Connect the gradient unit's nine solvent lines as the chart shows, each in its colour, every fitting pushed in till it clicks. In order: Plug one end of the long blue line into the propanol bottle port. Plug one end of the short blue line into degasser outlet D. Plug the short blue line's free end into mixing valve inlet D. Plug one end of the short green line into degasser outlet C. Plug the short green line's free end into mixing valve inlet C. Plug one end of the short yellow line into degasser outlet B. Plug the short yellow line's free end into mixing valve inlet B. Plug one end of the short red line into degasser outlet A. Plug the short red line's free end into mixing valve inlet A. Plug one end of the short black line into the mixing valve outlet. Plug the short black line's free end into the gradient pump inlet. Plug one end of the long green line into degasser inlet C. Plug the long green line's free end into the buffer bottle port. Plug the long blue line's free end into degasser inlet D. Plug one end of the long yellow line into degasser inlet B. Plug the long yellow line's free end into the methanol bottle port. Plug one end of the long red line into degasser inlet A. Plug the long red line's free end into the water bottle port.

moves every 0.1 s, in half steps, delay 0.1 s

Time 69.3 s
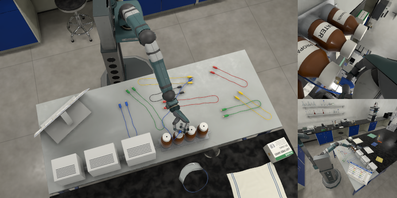C566 R532939391476529408597506477002t518535605i519557607m507546563e487868512

R500494500
R500486500
R500486500t504518490i504484490
Rt502514493i502487493m500500499
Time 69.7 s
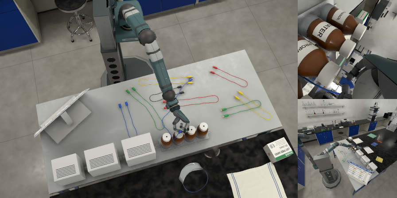C566 R532938391476530408597506477002t519535605i519557607m507546563e487868512

Rt501510495i502491495
Rt501508496i501492495
Ri499491495
hold
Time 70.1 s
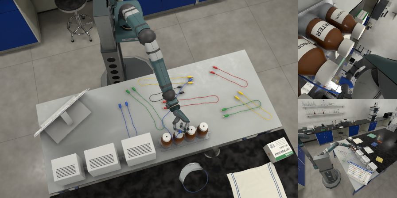C566 R532937391476530408597506477002t519534606i520557608m507545562e487867512

hold
R502502499
R502502499501500502500
R500506500
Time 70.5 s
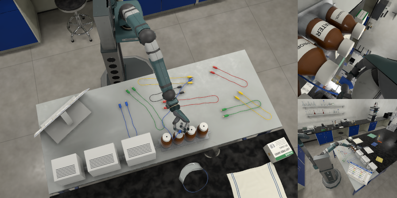C566 R532937391476529408597506477002t520534606i518557607m507545562e487867512

R500508500
R500510500
R500508500
hold
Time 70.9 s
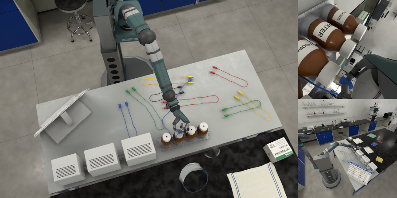C566 R532939391476530408597507477002t520534606i518557607m507545562e487868512

R500506500t500511495i502489494m500500501
Rt501513494i503487493
Rt501515492i503486491
R501502502t502518490i504483489
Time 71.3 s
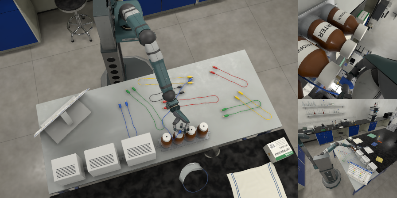C566 R532939391476529408597506477002t519535606i518557607m507545562e487869512

R500496500t502519489i504482488
R498488501
R498488501498500501500t502517490i504483489
Rt502513493i503486492m500500499
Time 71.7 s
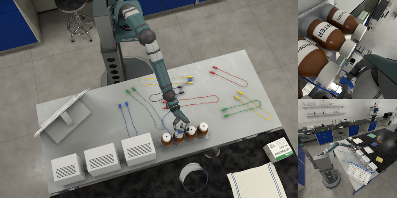C566 R532937391476530408597507477001t519535605i519557607m507545563e487867512

Rt501509496i502490495
Rt500508497i501491496
Ri502491495
R500496500t500509496
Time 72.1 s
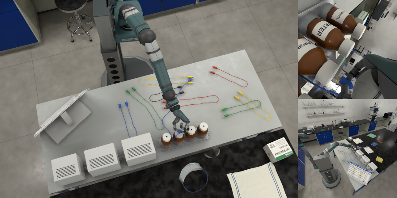C566 R532937391476529407597507477002t519534606i518557608m507545562e487867512

R500484500
R498470501502500499500
R490456508508504493500
R478452515513508484500
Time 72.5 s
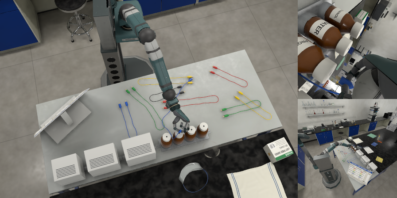C566 R532933391476530408597506477002t519534606i519557608m507545562e486863514

R454468532522516473500
R432492546529524464500
R418512554534528460500t501510495i501490494m500500501
R414524555535532457500t501512494i502488493
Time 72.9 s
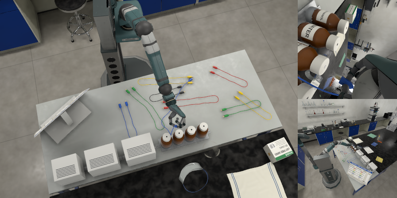C566 R523929398474547416594494467002t519534606i519557608m507545562e482853518

R413534553535536457500t501514493i503487492
R413538553535538457500t502516491i504485490
R415542553533538458500t502518490i504483489
R417542552531540457500t502520488i504482487
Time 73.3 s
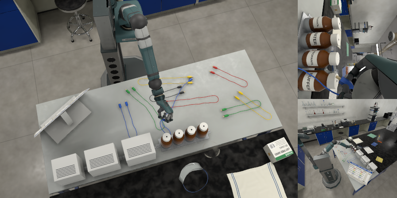C566 R504937412476576440576476439002t519535606i518557607m507545563e473843523

R418544549529542457500i504482488
R418546549528544460500
R420548549526544461500t502519489
R423550550524544461500t502517490i504483489
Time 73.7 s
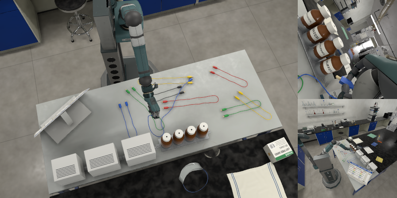C566 R488947423487592463545472415001t519535606i519557607m507545563e466840524

R424552549524546461500t502517491i504484490
R426554549522548462500t501515492i503486491
R426556549520548463500t501513494i503487493
R430560547519548465500t501509496i502491495m500500499
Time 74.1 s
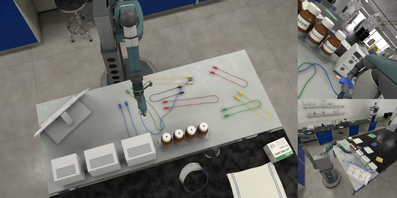C566 R476957433502598479512478403002t519535606i519557607m507545563e462840523

R438562546520546467500t501508496
R449562542516544468500
R473564531513538472500
R502564516511526477500t500509496m500500501
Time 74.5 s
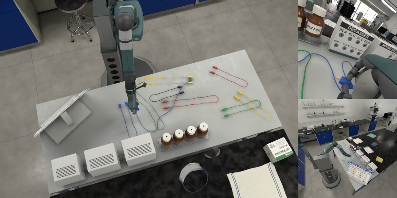C566 R464971444523596488471495404003t519534606i519557608m507545562e456845518

R542560499508508486500
R575550483505490496500
R590532477502482499500
R587516476500482500500t501511495i502489494
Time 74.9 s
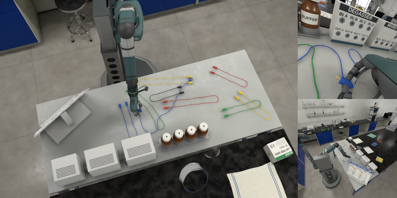C566 R472982444531595491467502406003t519534606i519557608m507545563e459852513

R576508480498486501500t501513493i502487492
R563506485497488499500t501511494i500489493
R549506488499492498500t502510495i499490494
R540506492500494500500t502509496i502492496
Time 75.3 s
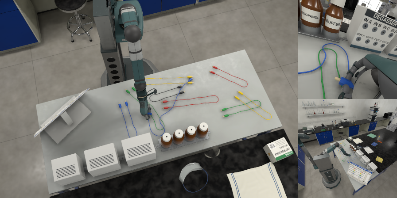C566 R489985439531595494478502403002t518534606i518557607m507546563e468858511

R530506493500494500500
R524504495
R513502495i500491495
R506500498t500510495i500490495
